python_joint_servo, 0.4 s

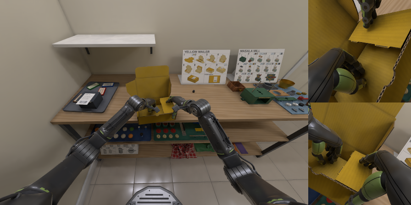R joints 28 22 -23 110 29 -70 23, 545 -102 76, 22 29 -93, 93 22 29, 96, tips 15 -9 124, 21 102 126, 4 102 126, -12 101 121, -28 100 105. L joints 43 14 -45 88 25 -67 21, 580 15 19, 13 -8 -99, -89 42 -15, 9, tips 15 -36 124, 21 -60 125, 4 -60 125, -12 -61 122, -28 -63 109. Torso joints 368. Base. Head 0 43. Camera 102 0 543, 73 0 -68, 0 -100 0
right.servo_j([0.492, 0.376, -0.403, 1.912, 0.506, -1.215, 0.399])
right.gripper.move(0.096)
right.move_thumb(0.015, -0.009, 0.124)
right.move_index(0.021, 0.102, 0.126)
right.move_middle(0.004, 0.102, 0.126)
right.move_ring(-0.012, 0.101, 0.121)
right.move_little(-0.028, 0.100, 0.105)
left.servo_j([0.758, 0.236, -0.778, 1.536, 0.435, -1.171, 0.373])
left.gripper.move(0.009)
left.move_thumb(0.015, -0.036, 0.124)
left.move_index(0.021, -0.060, 0.125)
left.move_middle(0.004, -0.060, 0.125)
left.move_ring(-0.012, -0.061, 0.122)
left.move_little(-0.028, -0.063, 0.109)
torso.move(0.368)
base.move(0.000, 0.000, 0.000)
head.move(0.001, 0.751)

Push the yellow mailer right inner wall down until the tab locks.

right.servo_j([0.556, 0.531, -0.363, 1.691, 1.227, -1.100, -0.254])
right.move_thumb(0.015, -0.011, 0.124)
right.move_index(0.021, 0.104, 0.125)
right.move_middle(0.004, 0.106, 0.125)
right.move_ring(-0.013, 0.107, 0.121)
right.move_little(-0.028, 0.104, 0.103)
left.servo_j([0.744, 0.237, -0.786, 1.518, 0.431, -1.154, 0.367])
left.gripper.move(0.020)
left.move_thumb(0.016, -0.025, 0.126)
left.move_index(0.022, -0.060, 0.126)
left.move_middle(0.004, -0.060, 0.126)
